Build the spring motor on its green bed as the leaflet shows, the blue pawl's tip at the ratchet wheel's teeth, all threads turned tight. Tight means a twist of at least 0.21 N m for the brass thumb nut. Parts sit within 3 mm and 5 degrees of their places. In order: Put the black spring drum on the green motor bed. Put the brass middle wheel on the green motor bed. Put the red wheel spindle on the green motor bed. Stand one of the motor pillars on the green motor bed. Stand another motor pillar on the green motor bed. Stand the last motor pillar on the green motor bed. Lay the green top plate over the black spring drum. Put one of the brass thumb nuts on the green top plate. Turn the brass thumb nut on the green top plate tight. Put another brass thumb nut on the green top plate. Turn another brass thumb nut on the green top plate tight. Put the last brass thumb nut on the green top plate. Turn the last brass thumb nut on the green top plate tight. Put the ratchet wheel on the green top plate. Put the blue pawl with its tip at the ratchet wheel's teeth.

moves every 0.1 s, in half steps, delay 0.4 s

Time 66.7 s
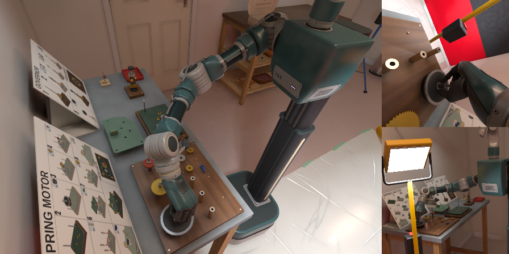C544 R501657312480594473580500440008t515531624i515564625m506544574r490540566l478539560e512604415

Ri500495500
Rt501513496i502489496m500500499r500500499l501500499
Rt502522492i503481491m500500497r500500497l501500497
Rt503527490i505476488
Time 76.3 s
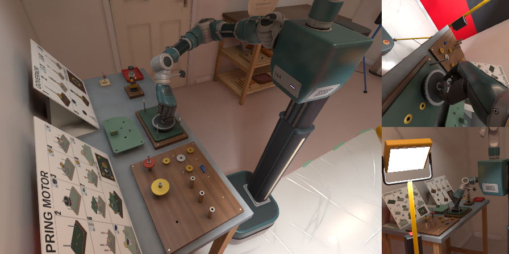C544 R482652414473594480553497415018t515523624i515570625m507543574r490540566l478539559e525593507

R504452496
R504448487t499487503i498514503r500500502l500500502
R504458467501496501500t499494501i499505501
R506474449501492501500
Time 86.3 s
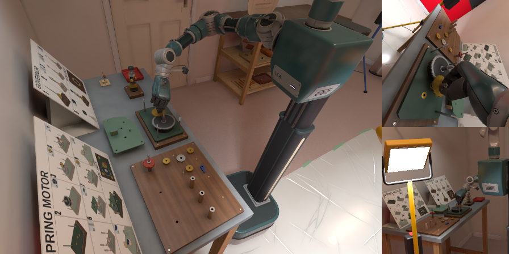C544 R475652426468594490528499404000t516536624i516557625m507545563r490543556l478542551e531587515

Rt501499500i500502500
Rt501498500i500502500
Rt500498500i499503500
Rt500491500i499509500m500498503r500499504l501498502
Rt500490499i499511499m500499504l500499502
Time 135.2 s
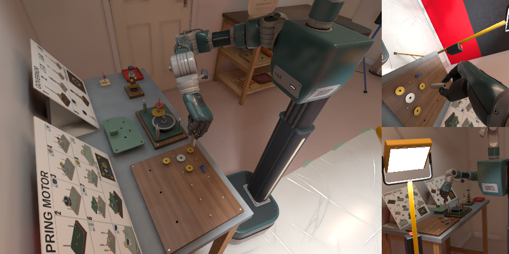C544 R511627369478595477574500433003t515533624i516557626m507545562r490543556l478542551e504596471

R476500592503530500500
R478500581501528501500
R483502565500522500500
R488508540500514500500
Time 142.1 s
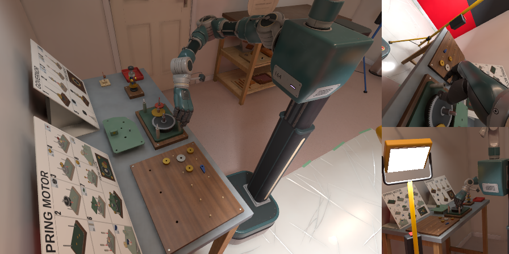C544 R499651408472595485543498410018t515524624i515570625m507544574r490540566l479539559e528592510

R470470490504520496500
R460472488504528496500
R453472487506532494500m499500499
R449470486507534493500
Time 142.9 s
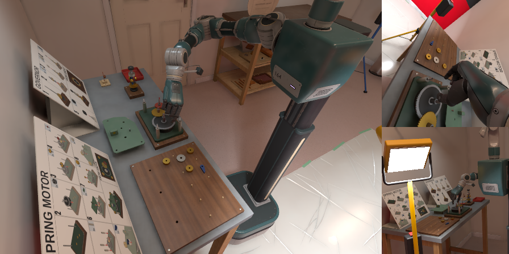C544 R489641406475597495521501402027t515517624i515576625m506543574r490540566l479539559e524590507

R459488490507528496500
R466494489506524497500
R468496490504522496500e482496476
R463498491504524496500
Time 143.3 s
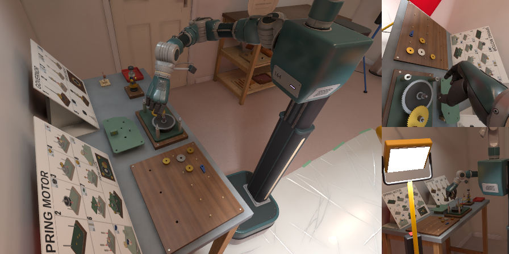C544 R477636404481598506495505400027t515517624i515576625m506543574r490540566l479539559e518591500

R456498490503528494500
R453500487503532494500
R456498490503530494500
R463498491501524496500
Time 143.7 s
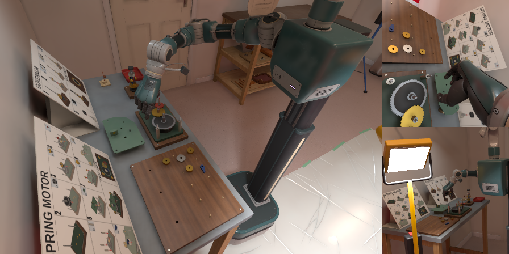C544 R470635402485598512479509403027t515517624i515576625m506543574r490540566l479539559e513591494

R468500493500522494500
R465504493500524494500
R456510490500528494500
R449516488500532492500
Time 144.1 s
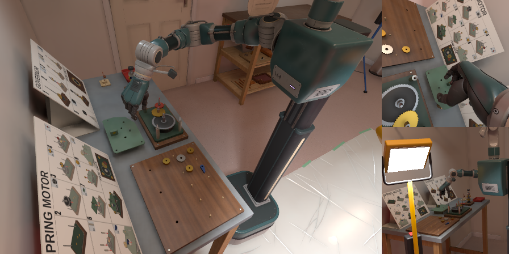C544 R459635400494598517457513410027t515517624i515576625m506543574r490540566l479539559e509591487

R446522488500536492500
R446526488500536492500
R446530488500536492500
R448530490501536493500
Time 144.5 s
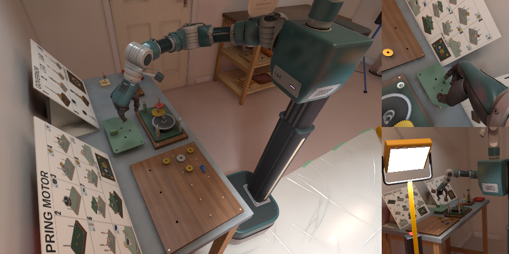C544 R450637399503599517442515420027t515517624i515576625m506543574r490540566l479539559e506592481

R453528490501532493500
R462524493500526494500
R476520496500518497500
R487516499500510500500
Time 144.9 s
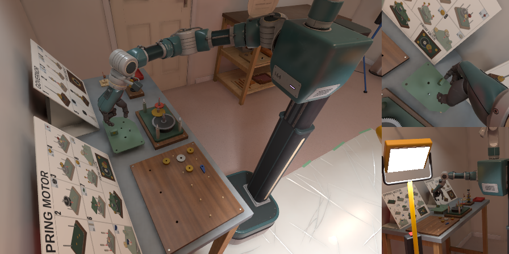C544 R439643396515598515424521438027t515517624i515576625m506543574r490540566l479539559e503594469

R496510499
R501504499500502500500
hold
hold
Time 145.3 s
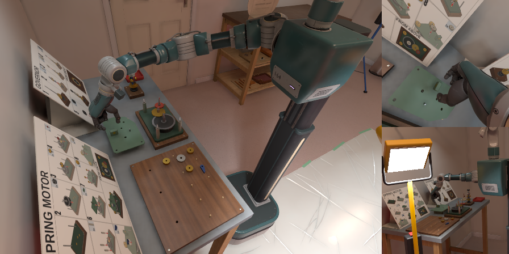C544 R431648395521597512416524452027t515517624i515576625m506543574r490540566l479539559e501594459

hold
R504508501e499498499
R506518503
R508526503
R510530501
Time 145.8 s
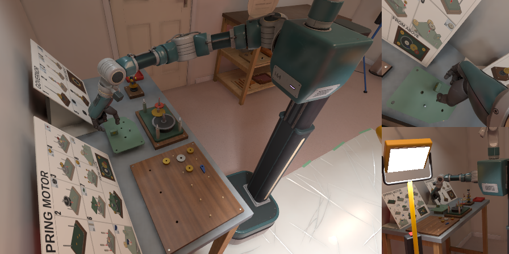C544 R431649395522597511415525453027t515517624i515576625m506543574r490540566l479539559e501595458

R510526501
R507518501
R506512503
hold
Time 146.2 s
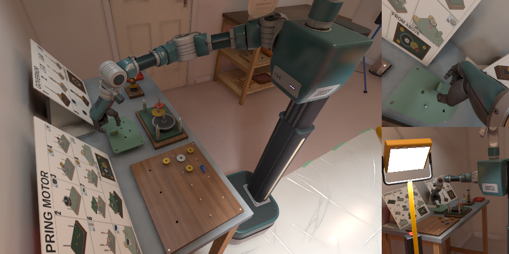C544 R431653395522597511415525453027t515517624i515576625m506543574r490540566l479539559e501595459

hold
R503498497
hold
hold
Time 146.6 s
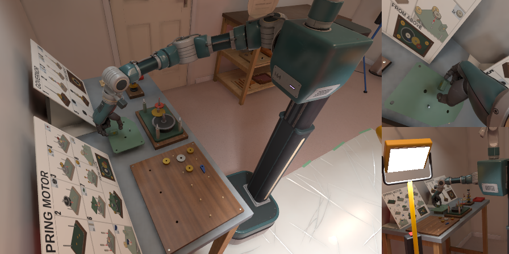C544 R432658396522597511415525453027t515517624i515576625m506543574r490540566l479539559e502598459

Rt500503500i500498500
Rt500505500i500496500
Ri500496500
Rt500504500i500496500
R504498499t500504500i500496500
Rt500504500i500496500
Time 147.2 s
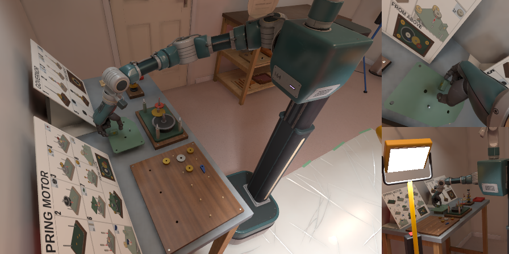C544 R432658396522597511415525453027t515517624i515576625m506543574r490540566l479539559e502598459

Rt500504500i500496500
Rt500504500i500496500
Rt499500500i499500500
Rt501510498i501490498m500500499r500500499l500500499
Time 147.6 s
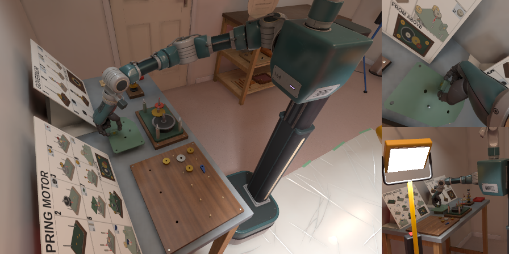C544 R432658396522597511415524453019t515523624i515571625m506543574r490540566l479539559e502598459

Rt502521493i503479493m500500497r500500497l500500498
Rt503529489i504472489l501500497
Rm500500497r500500497
Rt503529490i505473490m500500497r500500497l501501497
Ri505473490m500500497r500500497
Rm500500497r500500497l500500498
Rm501500497r500500497l500500498
hold
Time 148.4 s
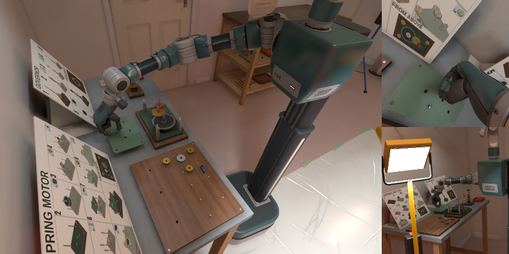C544 R432658396522597511415524453013t515527624i515567625m506543571r490540563l479539557e502598459

Rm500500497r500501497l500501498
hold
hold
Rm500501499r499501499l500501499
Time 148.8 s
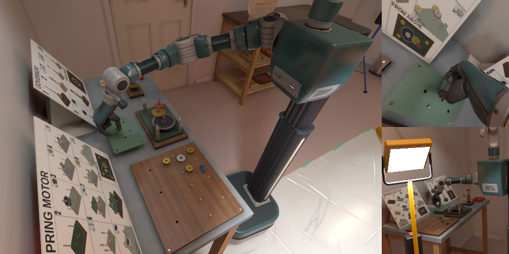C544 R432658396521597511415524453013t516527624i517567625m506543567r490540560l479539554e502598459

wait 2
R504484499t502529489m500501499r500502499l500501499
R506472500
R513454504
R524442510
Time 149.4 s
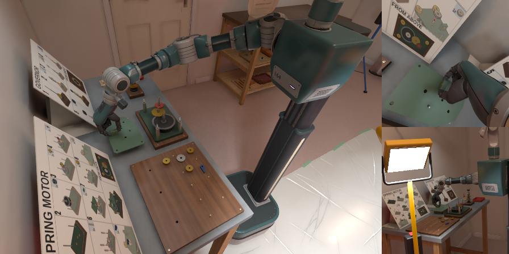C544 R432658396521597511415524453013t516527624i517567625m506544564r490541557l478541551e502598459

R535426519
R545418523501500499500
R554418529e505470554
R561428530e510472555
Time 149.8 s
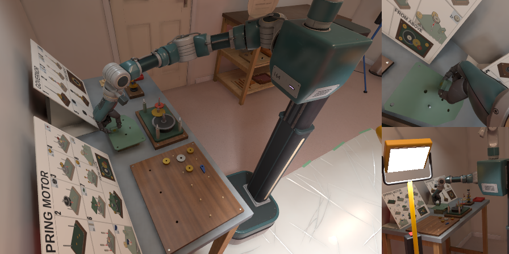C544 R434652396521597511415524453014t515527624i517567625m506545563r490543556l478542551e502597462

R561450530e512482550
R556472529501500496500t504528489e515490544
R562488531e521496550
R571494537e527496555
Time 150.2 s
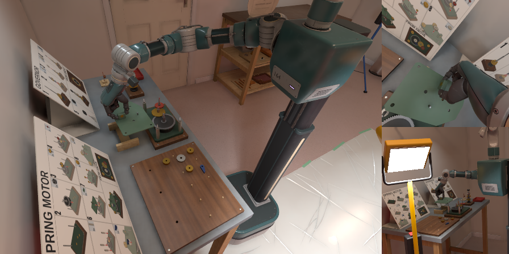C544 R443637402520597511415523453014t515527624i517567625m506545563r490543556l478542550e503592473

R575496539e529496555
R568494534501500496500e527494547
R549496524e520494534
R530500513
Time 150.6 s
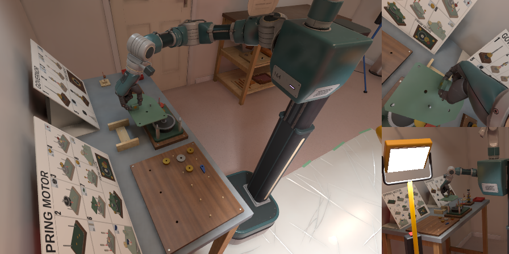C544 R456633409521597512415524453014t515527624i517567625m506545563r490543556l478542550e507589485

R514500506
R507498501
Rt505528489
R504494499501500499500
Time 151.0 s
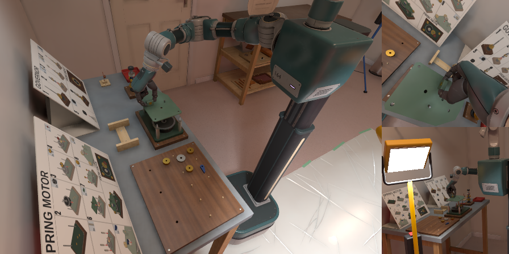C544 R468633415522597512415525453014t516527624i517567625m506545563r490543556l478542550e513588496

hold
hold
R504494499501500499500
hold
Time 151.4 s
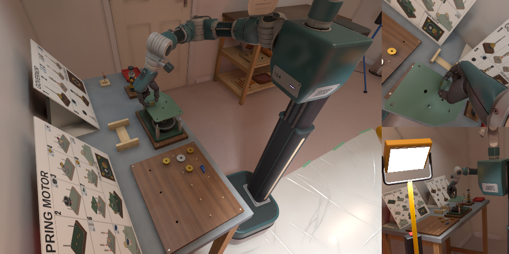C544 R469634416523597512416526453014t516527624i517567625m506545563r490543556l478542550e514588497

hold
R501496499
R503496500501498499500t501528489
R503498500503496500500
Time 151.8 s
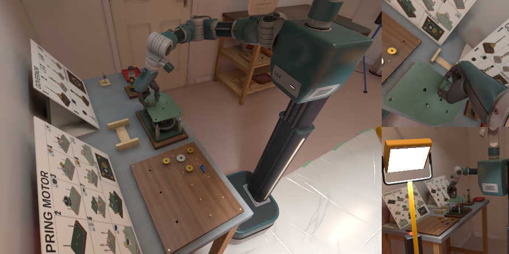C544 R470634416523596513416526453014t518527624i517567625m506545563r490543556l478542550e514588497

hold
R503496500501496501500
R503498500
R503502500
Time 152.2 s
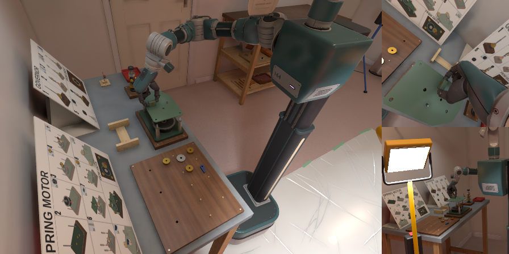C544 R470634416523596513416527453014t518527624i517567625m506545563r490543556l478542550e514588497

R504504499
R504506499
R503506497
R501506499
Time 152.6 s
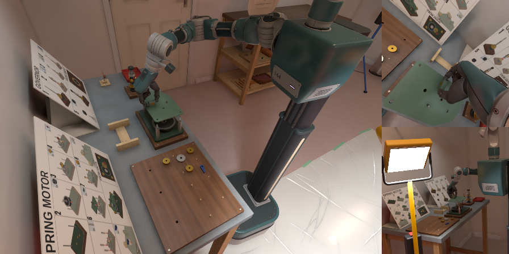C544 R470634417521597514417526451014t517527624i517568625m506545563r490543556l478542550e514588497

R503506500
R503506500
R504504499
R503504497
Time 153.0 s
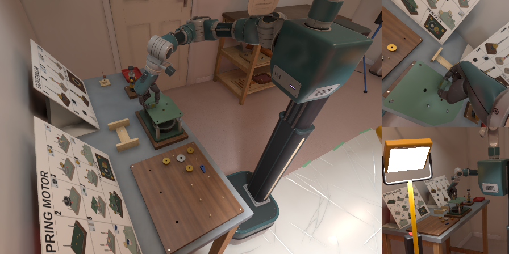C544 R470637417521597514417526451014t517527624i517568625m506545563r490543556l478542550e515589497

R503506497
R501506499
R501506499
R503506500
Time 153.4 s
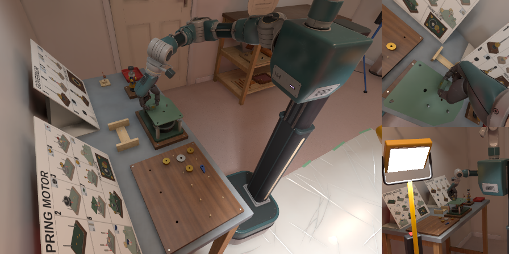C544 R470639417522597514417526451014t517527624i517568625m506545563r490543556l478542550e515590497

R504506499
R504504499
R503504497
R501504499
